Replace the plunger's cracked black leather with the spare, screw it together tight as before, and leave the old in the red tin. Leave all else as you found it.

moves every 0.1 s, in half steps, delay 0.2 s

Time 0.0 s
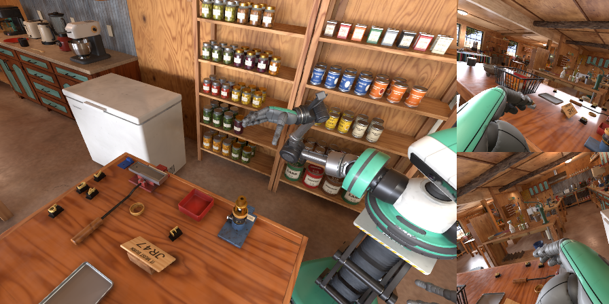C539 R533598402437541434423475558096t515488623i521606624m504606625r487607622l472604602e586661459 L618638300434548557575538555096t515512623i521394624m504394625r487393622l472396602e714697276

hold
R501494501 L501494501
R503482503e496490493 L501482501e508478497
R503468503499500501500e494478489 L501468501499500501500e518458498
R506454503e497464489 L504454501e523444499
R504446501e497452494 L504448501e514440497
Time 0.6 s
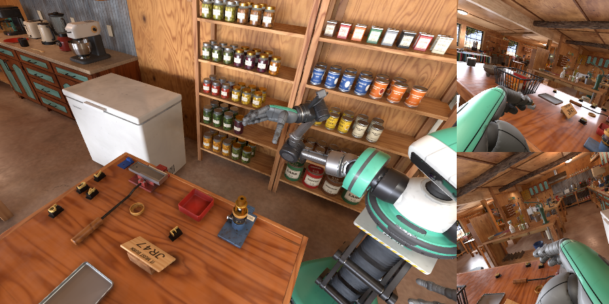C539 R533596402437541434422475558096t515488623i521606624m504606625r487607622l472604602e586660459 L618636300433548557575538555096t515512623i521394624m504394625r487393622l472396602e714695276

R501446501e498448496 L501446501e508440497
R499452499e501454496 L499452499e510444501
R499460499e501462496 L499458499e514450505
R500458500e501462493 L500458500e514450505
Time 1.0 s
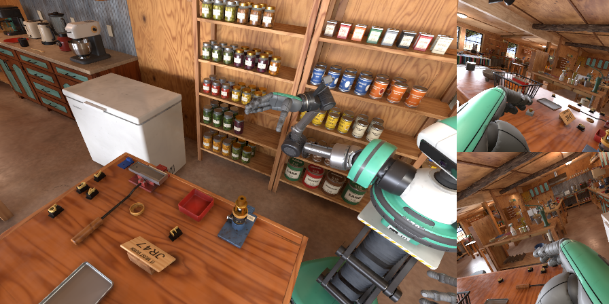C539 R534585402437541434423474558096t515488623i521606624m504606625r487607622l472604602e585650457 L619625301433548557574539555096t515512623i521394624m504394625r487393622l472396602e717683275

R500456500e500458494 L500456500e510448504
R500454500e498458493 L500456500e510448504
R499458499e498462490 L500458500e511450505
R499458499e498462487 L499458499e510450504
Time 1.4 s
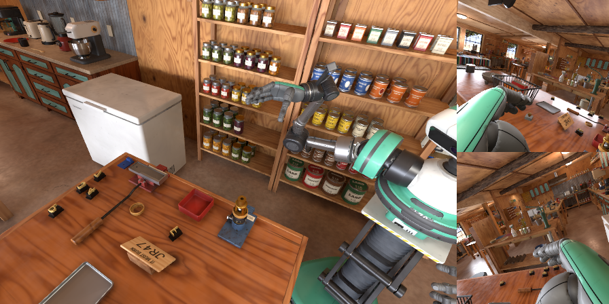C539 R533576402437541434423474558096t515488623i521606624m504606625r487607622l472604602e585642456 L619616301433548557574539555096t515512623i521394624m504394625r487393622l472396602e719673275

R499458499e497464486 L499460499e510450504
R499458499e494464483 L499458499e510450501
R497462497e494470478 L499462499e511452502
R498474496501500499500e496482472 L500472497e519456506
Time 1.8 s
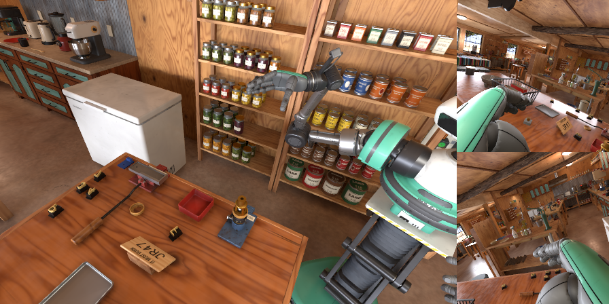C539 R533567402437541434423474558096t515488623i521606624m504606625r487607622l472604602e585634454 L619608301433548557574538555096t515512623i521394624m504394625r487393622l472396602e721662276

R499488499e495496470 L500488497501500499500e517472505
Re497504480
hold
hold
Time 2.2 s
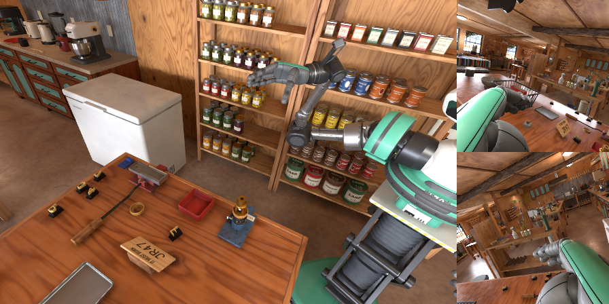C539 R533563402437541434422475558096t515488623i521606624m504606625r487607622l472604602e584630449 L619603300434548557575538555096t515512623i521394624m504394625r487393622l472396602e725654277

R500496500
hold
hold
B500497501
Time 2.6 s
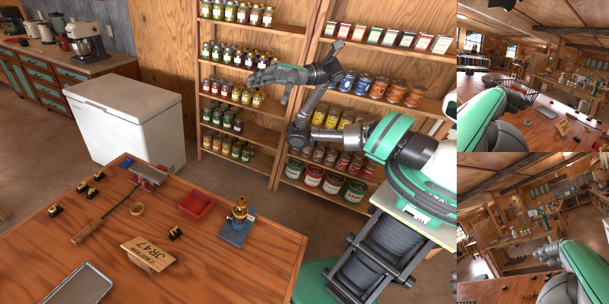C539 R533563402437542434422475558096t515488623i521606624m504606625r487607622l472604602e584631448 L618603300434548557575538555096t515512623i521394624m504394625r487393622l472396602e725654277

B500492501
R499500501 B499486502
B499482503
B499477504
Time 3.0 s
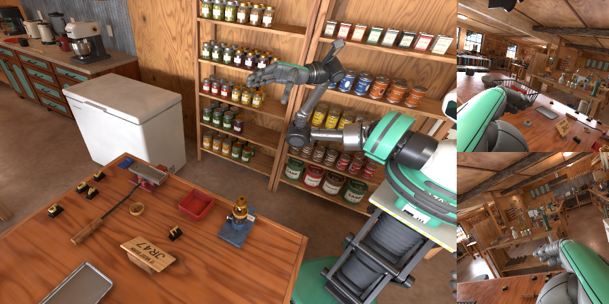C539 R532563402437542434422474558096t515488623i521606624m504606625r487607622l472604602e583630449 L618603301433548557575538555096t515512623i521394624m504394625r487393622l472396602e724654278

B499472504
B498468505
B498464506
B498460507
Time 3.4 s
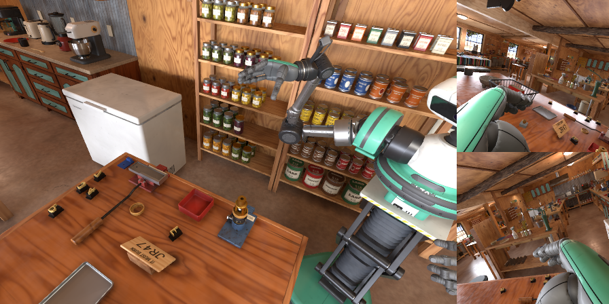C539 R525563409438542433422475557096t515488623i521606624m504606625r487607622l472604602e576630455 L612603308433548556574538556096t515512623i521394624m504394625r487393622l472396602e719654285

L499498504 B498456507
B497453508
B497450508
B497448509
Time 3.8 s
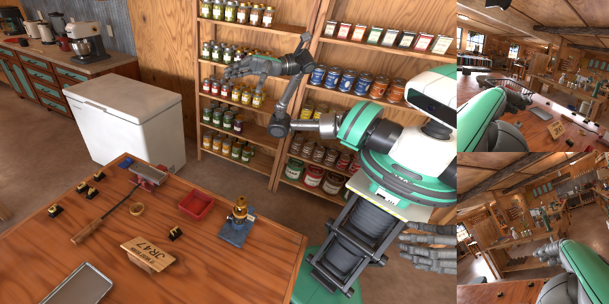C539 R515563418439542432421475555096t515488623i521606624m504606625r487607622l472604602e565630465 L603603320432548555573538557096t515512623i521394624m504394625r487393622l472396602e711654298

B498445509
B498443509
B497442509
B497441510
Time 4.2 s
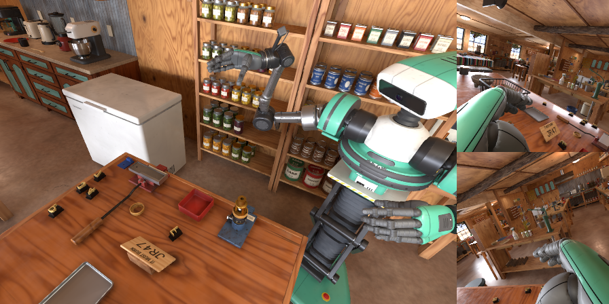C539 R502563430441541431419475554096t515488623i521606624m504606625r487607622l472604602e550630479 L593603333431548553572538559096t515512623i521394624m504394625r487393622l472396602e700654315

B497440510
B497440510
B497441509
B498441510
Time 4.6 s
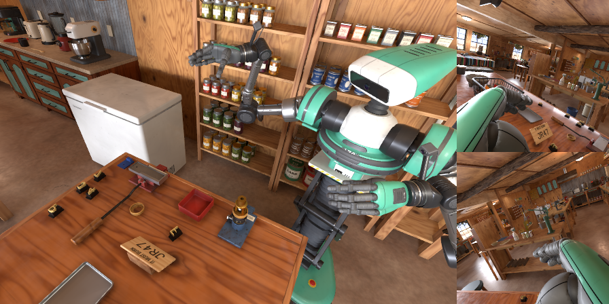C539 R484563445443541429418475551096t515488623i521606624m504606625r487607622l472604602e532630494 L578603351429548551570538561096t515512623i521394624m504394625r487393622l472396602e687654334

B498442509
B497443509
B497445509
B497447509
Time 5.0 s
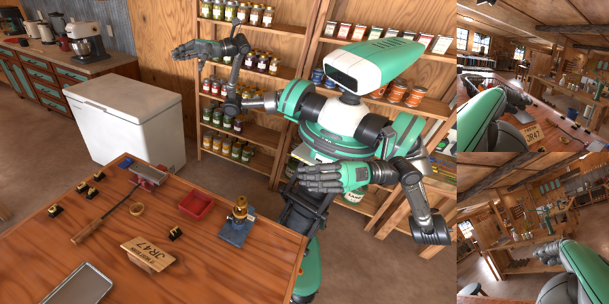C539 R467563458445542428417475549096t515488623i521606624m504606625r487607622l472604602e514630508 L563603367428548549568538563096t515512623i521394624m504394625r487393622l472396602e673654353

B498451508
B498454507
B498457507
B498460507
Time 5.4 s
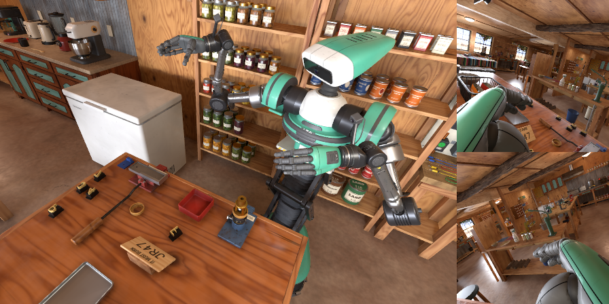C539 R452563470447541426415475547096t515488623i521606624m504606625r487607622l472604602e498630521 L550603381427549548567538564096t515512623i521394624m504394625r487393622l472396602e660654370

B498464506
B498469505
B498473504
B499478504
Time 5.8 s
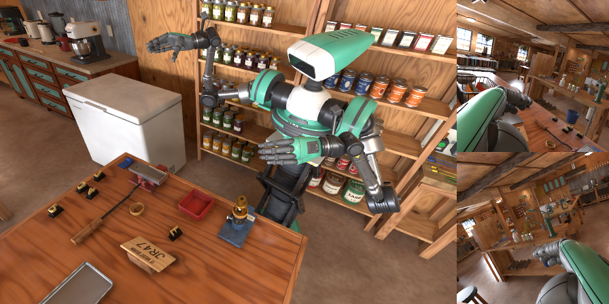C539 R440563478448542425415475545096t515488623i521606624m504606625r487607622l472604602e485630530 L540603390426549546566538565096t515512623i521394624m504394625r487393622l472396602e650654382

B499482503
B500488502
B500493501
hold
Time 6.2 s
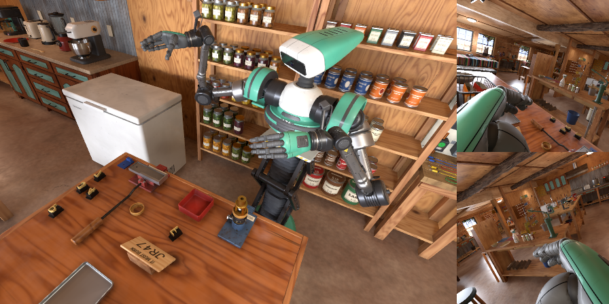C539 R434563482449542425414475545096t515488623i521606624m504606625r487607622l472604602e477630535 L535603396425549546565538566096t515512623i521394624m504394625r487393622l472396602e644654389

hold
hold
hold
hold
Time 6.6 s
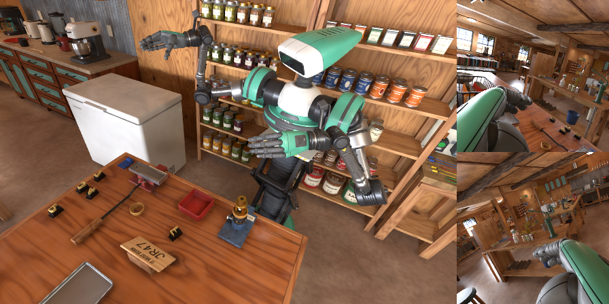C539 R433563482449542425414475544096t515488623i521606624m504606625r487607622l472604602e476630536 L534603396425548546565538566096t515512623i521394624m504394625r487393622l472396602e643654390

hold
hold
hold
hold
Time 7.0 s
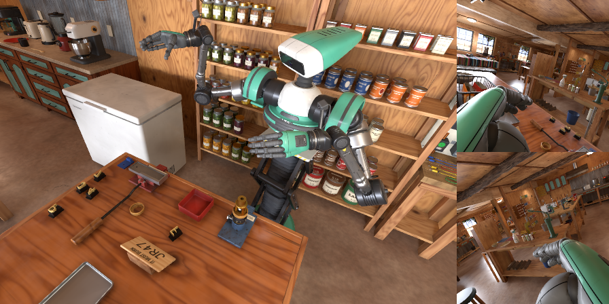C539 R433563482449542425414475544096t515488623i521606624m504606625r487607622l472604602e476630536 L534603396425548546565538566096t515512623i521394624m504394625r487393622l472396602e643654390

hold
Lr500504501
Li501500500m501500500r500524499l501512505
Li502500500m502500500r501557481l504543504
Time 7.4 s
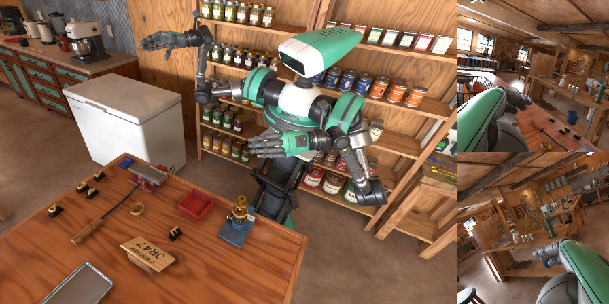C539 R433563482449542425414475544096t515488623i521606624m504606625r487607622l472604602e476630536 L535603396425548546565538566096t515512623i521394624m504394625r487393622l472396602e643654390

Li502500500r502559455l507562480
Lr503536450l505548456
Lr501510466l502520458
Ll500501477
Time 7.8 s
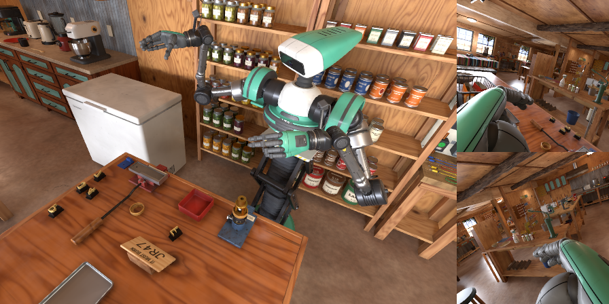C539 R433563482449542425414475544096t515488623i521606624m504606625r487607622l472604602e476630536 L534603396425548546565538566096t515512623i523395624m506394625r489451601l476442604e643654390

Lr500499496l500499493
Lr500500498l500499497
Ri499500500m500490500r500497501 Lr500500499l501500498
Ri497500500m500466493r500476499l501488505
Ri495500500m501446471r501442481l505457504
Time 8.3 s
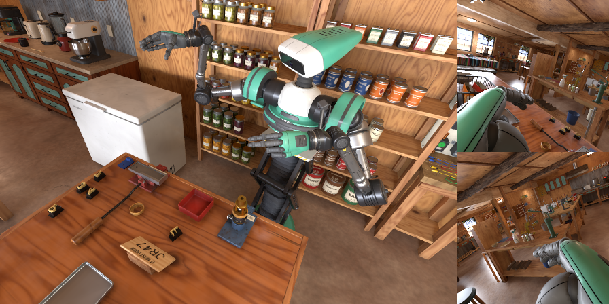C539 R433563482449542425414475544096t515488623i521606624m504606625r487607622l472604602e476630536 L534603396425548546565538566096t515512623i523394624m506394625r490460567l478461561e643654390

Ri495500500m502452457r502441455l507438480
Rm501475463r503464451l505452456
Rl503480459
Rm501498493
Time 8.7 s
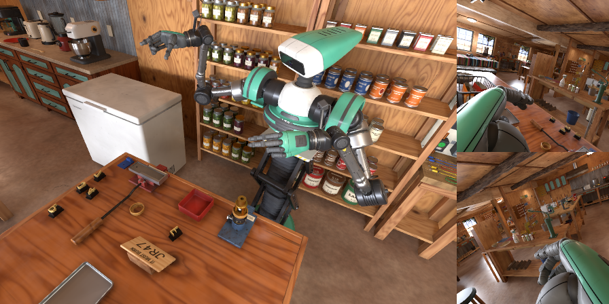C539 R433563482449542425414475544075t515488623i516605624m505551597r489549601l476558604e476630536 L535603396425548546565538566096t515512623i523394624m506394625r490460566l479461559e643654390

Rm501499495r500500497l500501492
Rr500500498
Rm500500497r500500498
Rr500500498l500500499
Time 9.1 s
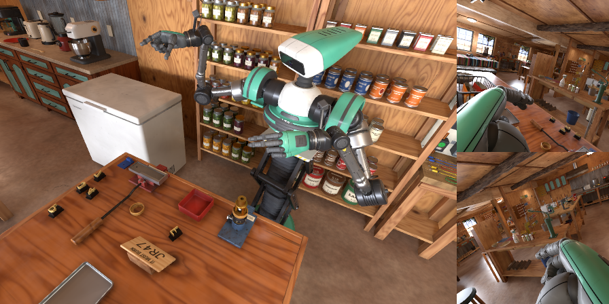C539 R433563482449542425414475544072t515488623i515605624m506543578r490539570l479538563e476630536 L535603396425548546565538566096t515512623i523394624m506394625r490460566l479461559e643654390

Rr500500498
hold
Rr500501499
Rr500501499
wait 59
R498510490501498499500t500505502i500490502 L499506510497510497500t500495501i500508501m500505500
R495522476503496497500t500510502 L496514519494520492500t500490501i500514501m500511500
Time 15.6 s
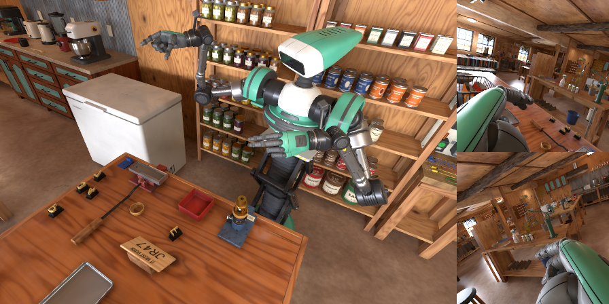C539 R433563482449542425414475544072t515488623i515605624m506543574r490540566l478539560e476630536 L535603396425548546565538566096t515512623i523394624m506394625r490460566l479461559e643654390

R490544455505494494500t500510501i500491501 L494528536488538486500t500489501i501514500m500512500
R488560437508492494500t500510500i500495500 L493538548484554482500t500487500i501511500m500512500
R487576420511488491500t500503500i500496500 L496546554479568478500t500488500i500512500m500512500
R489582413511488488500t500504500i500497500 L503550552474574478500t500488500i500513500m500512500e440482479
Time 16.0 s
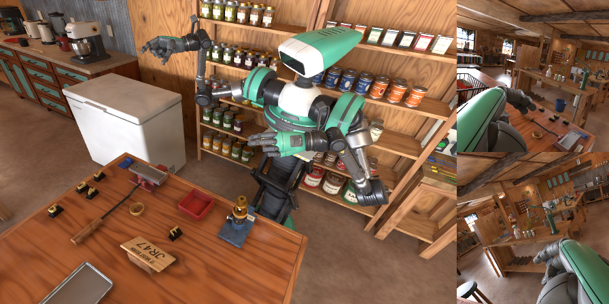C539 R432569476452545424412476541056t515498625i515594626m506543574r490540566l478539560e476633535 L534607402438556555578536551079t515501624i524410625m506405625r490460566l479461559e642652389

R493584408511486488500t500508501i500491501m500500499r500500499l501500499 L511550543470578480500t500487500i500506500m500512500
R498584405511486491500t500501500i500499500m500501500r500500499l501500500 L518548531467578486500i500505500m500505500
R507582405511488491500t500504500i500495500m500501500 L522546515464578491500t500497500m500505500
R512580405510488490500t500514499i501486499m500500498r500500498l500500498e502512474 L523544502465578497500t500498500m500503500
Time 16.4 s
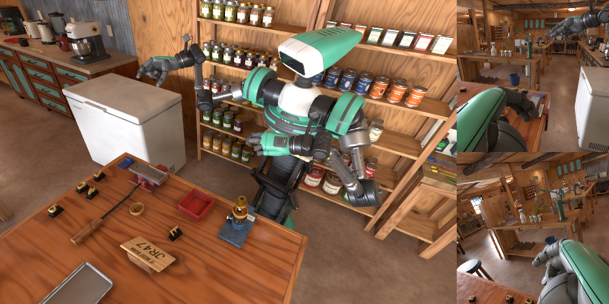C539 R431586458463554425407479531045t515505625i515587626m506543574r490540566l479539559e478638532 L537618412480574564596528498049t515486624i524422625m506421625r490460566l479461559e632649385

R518578405510488490500t500500499i500499500m500499500r500500501l500501500 L519540485465578503500t500493499i500504499m500505499r500499499
R521578405510488490500t500494500i500508500r500500501l500500501 L513538474463578507500t500499500i500501500m501501500r500499500e443460485
R528578406512488490500l500500501 L505538466464578513500t500495500i500503500m500503500e458438475
R532576407511486491500t500496500 L496534458467578518500t500502500i500498500m500499500e471420470
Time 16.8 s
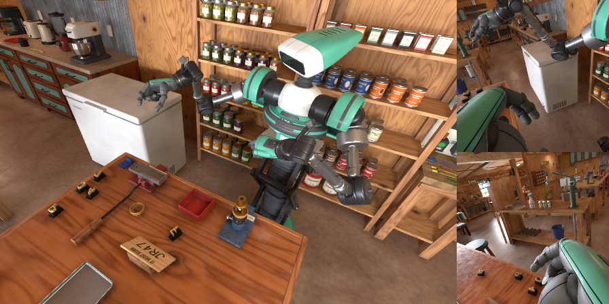C539 R433603439473562426404484522037t515510625i515582626m506543573r490540565l479539559e478641526 L543627410511588546580520443039t515480624i524426625m506425625r490460566l479461559e620644382

R539574408511486491500 L484528450471578522500t500502500e469410474
R545574408510488490500 L474526446474578525500i500498500e461410483
R548572411510490490500 L464522447478578529500e450414492
R552572412508490491500 L460518449484580529500e446416502
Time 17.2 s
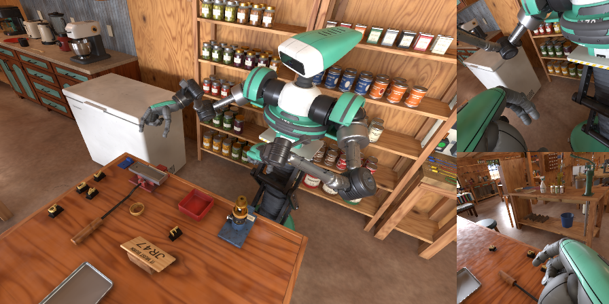C539 R440619420484569430401489512048t515504625i515590626m506543574r490540566l479539560e479645516 L541634400517597517535510407041t515481624i524425625m506425625r490459566l479461559e612630377

R558570415508488491500 L459512450489582523500e435414513
R561568420510488493500 L460508455494582519500e431402523
R553558435510490493500 L466504463496572513500e435394532
R545542449505492494500 L473502467497562509500e442396544
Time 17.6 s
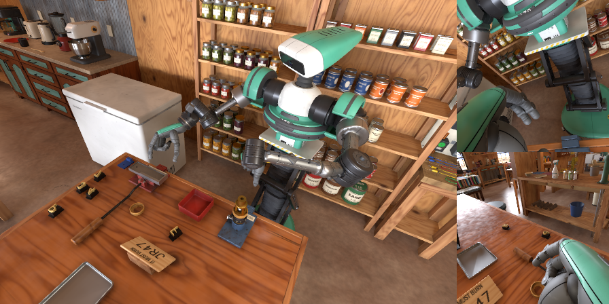C539 R450632404492574433400494505048t515504625i515590626m506543574r490540566l479539560e483649504 L534638390507600503486503401042t515482624i524425625m506424625r490459566l479461559e601612377

R538532459504494496500 L479502467497554506500e437404556
R531530466504496496500 L482512469499550504500e436430563
R523522475503496497500 L485516472497542503500e438456560
R512510487 L489520482499528501500e462486538
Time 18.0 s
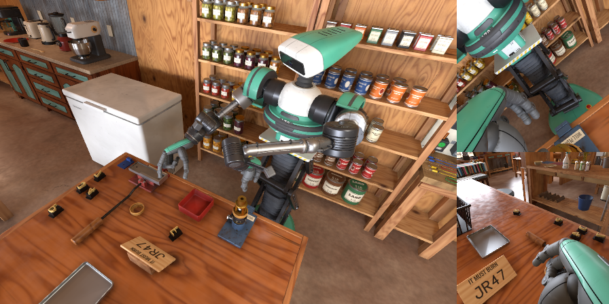C539 R461643391500578437400499499048t515504625i515590626m506543574r490540566l479539560e487651496 L527639382501600501441501420042t515482624i524425625m506424625r490459566l479461559e588592386

R504504496 L495520490497514500500
hold
hold
L503500500
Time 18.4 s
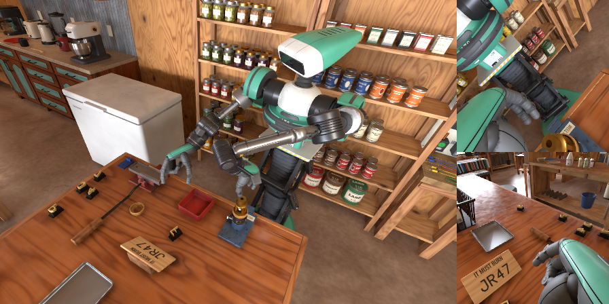C539 R463645389501578437400500498048t515504625i515590626m506543574r490540566l479539560e488652493 L525643379500600500428500431042t515482624i524425625m506424625r490459566l479461559e580587394

hold
hold
hold
L499506501
L497514503
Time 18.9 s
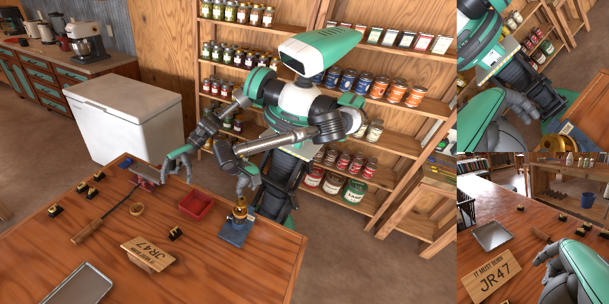C539 R463645389501578437400500498048t515504625i515590626m506543574r490540566l479539560e488652494 L525643379500600500428500431042t515482624i524425625m506424625r490459566l479461559e580587394

L495526506e494522495
L492534506e494534492
L493542504e495538490
L496544504e498534490
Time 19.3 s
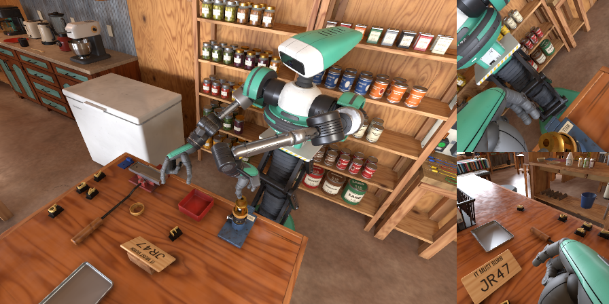C539 R463645389501578437400500498048t515504625i515590626m506543574r490540566l479539560e488652494 L525646379500600500428500431042t515482624i524425625m506424625r490459566l479461559e580589394

L499540504
L499532501
L499520501
L499512501
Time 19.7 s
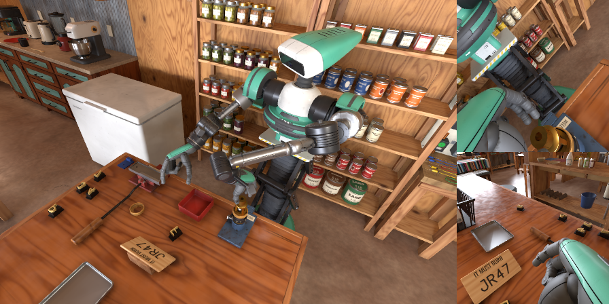C539 R463645389501578437400500498048t515504625i515590626m506543574r490540566l479539560e488652493 L523654380500600500428500431042t515482624i524425625m506424625r490459566l479461559e579596392

hold
L500500500
hold
hold
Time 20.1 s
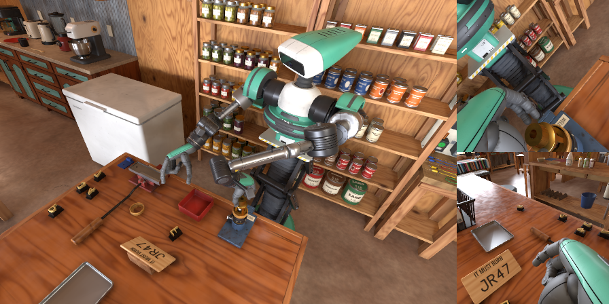C539 R463645389501578437400500498048t515504625i515590626m506543574r490540566l479539560e488652493 L523657380500600500428500431042t515482624i524425625m506424625r490459566l479461559e579598392

hold
Lt500497500i500502500m500502500
Lt500492500i500508500m500508500
Lt500488500i500511500m500511500
Lt500489500i500511500m500511500
Lt500498500i500501500m500499500
L503500503501500499500t501487496i499502499m500502498r500500498l500500499
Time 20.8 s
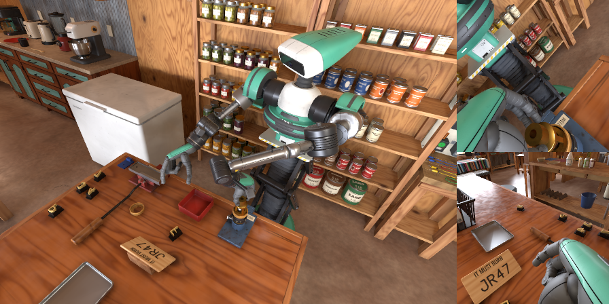C539 R463645389501578437400500498048t515504625i515590626m506543574r490540566l479539560e488652493 L523657380500600499428499431030t515476624i524432625m506431625r490459566l479461559e579598392

Lt503473490i498509496m500508495r500500497l500500497
Lt504463484i498515494m499515493l501500497
L503500503500498500500m499511495r500500497
L504498504500482500500t505463484i498517494m500514495r500500497l501499498
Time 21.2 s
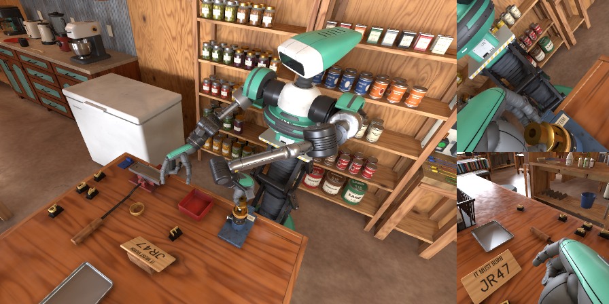C539 R463645389501578437400500498048t515504625i515590626m506543574r490540566l479539560e488652493 L523657380500600500428500431021t515473624i523436624m506437623r490460564l478461557e579598392

L504498504500464500500t505464484l501499498
L504498504500454500500r500500497l500500498
L503500503501452501500l500500498
L503500503503452500500
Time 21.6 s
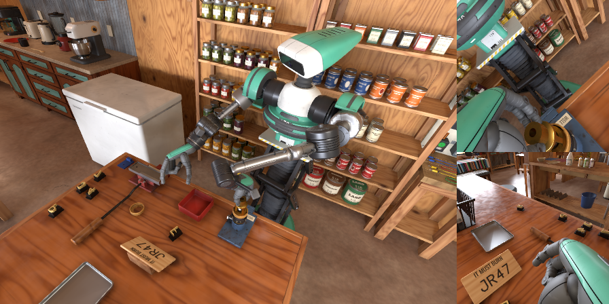C539 R463645389501578437400500498048t515504625i515590626m506543574r490540566l479539560e488652493 L523657380500600500440500420020t512472624i524437624m507437623r490460561l479460555e580598391

L503500503501454499500t509463484i497515495r500499497l500499498
R501498501 L503500503500468500500
hold
Lt510463483r500499499l500499499
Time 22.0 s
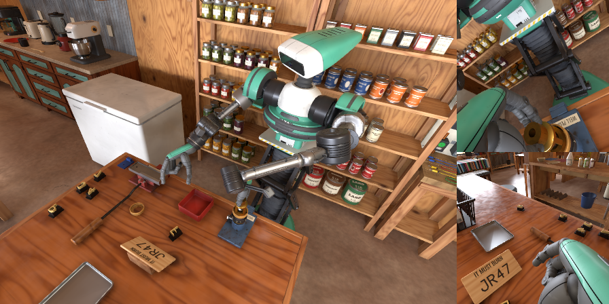C539 R463645389501578437400500498048t515504625i515590626m506543574r490540566l479539560e488652493 L523657380500600500467500405020t511472624i524438624m507437624r490459558l478460552e586598386

hold
hold
L503500503500456500500t510463483r499499499e544502473
L504500501500410500500
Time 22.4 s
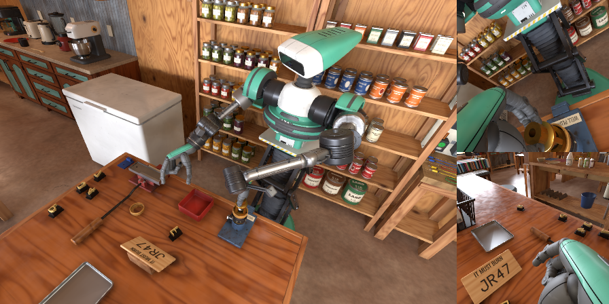C539 R463645389501578437400500498048t515504625i515590626m506543574r490540566l479539560e488652493 L523657380500600500470500405020t512472624i524437625m507437624r490458556l478458551e588598385

L506500500501386501500
L506500500501384501500
L504500501501384501500t510464483i497517493m498515493r500499500
L504498501501384501500e603462487
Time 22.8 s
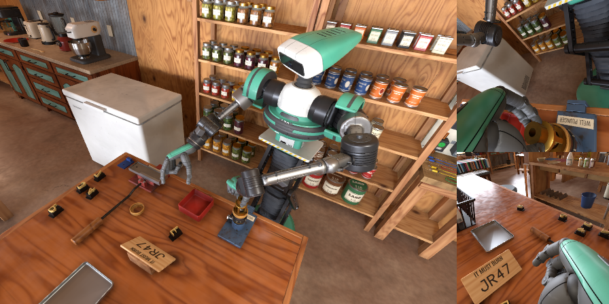C539 R463645389501578437400500498048t515504625i515590626m506543574r490540566l479539560e488652493 L523657380500600499527500404020t513471624i524437625m507437624r489458556l478458551e602597378

L504498501501386501500
L503498503501390501500e556420517
L502496504501400501500t508466485i498520493
L500496508501412501500
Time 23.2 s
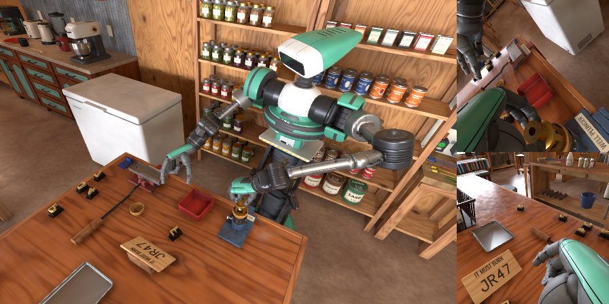C539 R463645388501578437400500498048t515504625i515590626m506543574r490540566l479539560e488652493 L523657380500600499587499452019t515470623i523435625m504438624r490457556l478458551e622591374

L500496508501420501500
L502494507501432501500e454398569
L502494507500444500500e466440548
L500496508500450500500e478470526
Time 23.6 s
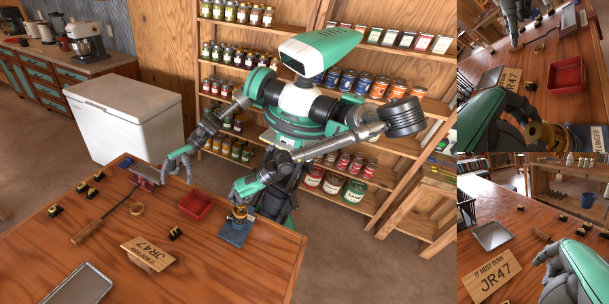C539 R463645388501578438400500498048t515504625i515590626m506543574r490540566l479539560e488652493 L523658380500600500600500504019t515471624i524435625m504438623r490457556l478458551e621570383

L500496508500452500500e482484516
L500496508501444501500e486504500
L497496509501420501500t506466485i497521492e484528482
L497496509501398501500e469550471
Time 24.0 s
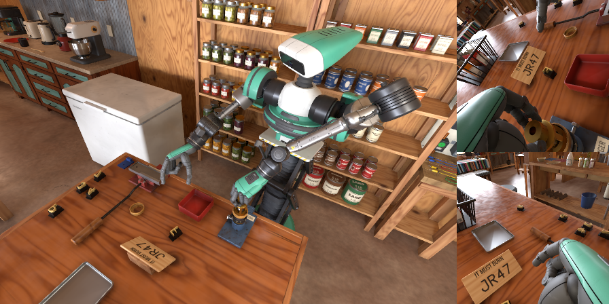C539 R463645388501578438400500498048t515504625i515590626m506543574r490540566l479539560e488652493 L524658379500600500590500544019t516470624i524435625m504438624r490457556l478458551e616561390

L497496506501386501500e448564471
L497496506503384500500
L497496506501384499500
L497498506500384500500
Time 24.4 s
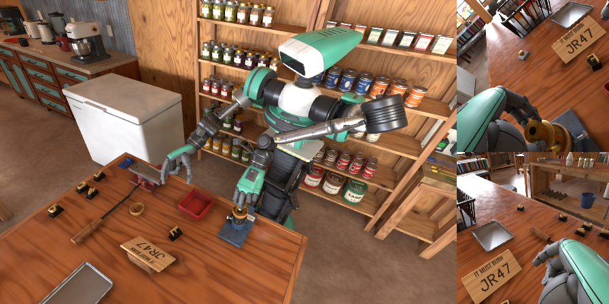C539 R463645388501578438400500498048t515504625i515590626m506543574r490540566l479539560e488652493 L524657380500600500541500591019t515470624i524435625m504438624r490457556l478458551e611570385

L497498506500384500500
L499498504501384501500
L500498503503384500500
L500498503503382500500t505467485
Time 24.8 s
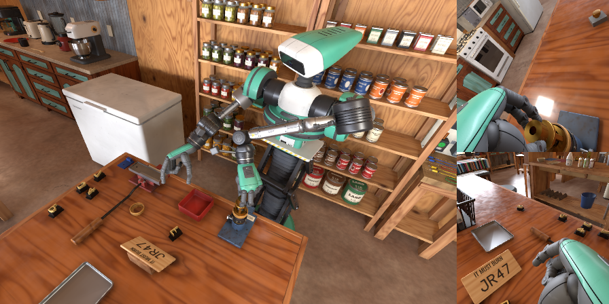C539 R463645389501578437400500498048t515504625i515590626m506543574r490540566l479539560e488652493 L523657380500600499464500593019t516470624i524435625m504438624r490457556l478458551e593575390

L500500503501382501500
L501500501500398500500
L501500501500440500500e478524512
hold
